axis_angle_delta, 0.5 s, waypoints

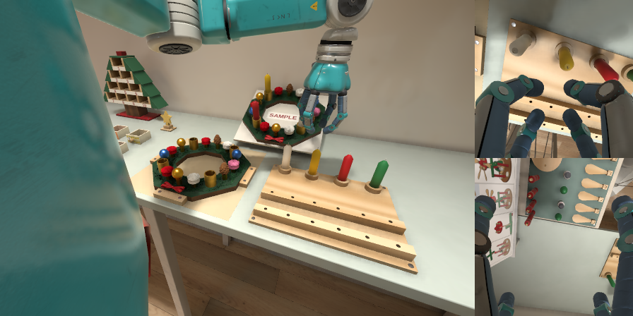R 521 -255 407, 0 0 -100, 0 100 0, 126, tips 0 -73 123, 72 0 123, 0 72 123, -72 0 123. L 502 327 147, -1 0 -100, 99 13 -1, 31, tips 0 22 123, 22 0 123, 0 -22 123, -22 0 123. Base. Head 57 31. Camera 126 75 314, 47 72 -51, 83 -55 0

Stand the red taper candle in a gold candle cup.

right position: 0.0 -0.1 -0.1; thumb: 0.0 0.0 0.0; index: 0.0 0.0 0.0; middle: 0.0 0.0 0.0
left position: 6.0 -5.8 -0.1; rotation: 0.28 -0.19 -0.94 1.0; gripper: 3.1; thumb: 0.0 -0.1 0.0; index: 0.0 0.0 0.0; middle: 0.0 0.0 0.0; ring: 0.0 0.0 0.0
base: 0.0 0.0 0.1
head: -0.1 0.0
